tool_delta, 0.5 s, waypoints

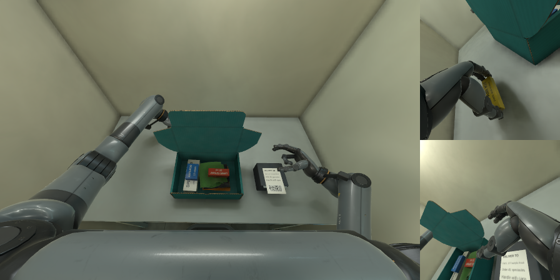R 281 506 273, -98 17 10, 11 1 99, 80, tips 17 -2 124, 28 95 125, 6 95 125, -13 40 66. L -171 628 482, 4 100 0, -100 4 7, 84, tips 16 2 124, 28 -98 125, 6 -99 125, -13 -42 57. Base. Head 0 54. Camera 679, 0 81 58, 100 0 0

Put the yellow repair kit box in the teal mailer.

R500500500500500500501t500500500i500500500m500500500r500500500 L539606426497500492486t501480501i499510501m500510500r500500500 B500500500
